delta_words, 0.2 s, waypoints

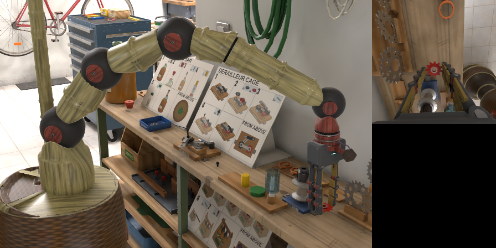R 367 634 1102, 5 100 -2, -88 3 -48, 46. Base. Camera 708, 0 35 94, 100 1 0

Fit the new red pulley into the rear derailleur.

R left 2 up 57 away 3 tipnear 1 cw 4 tipright 7 close 9 B500500500
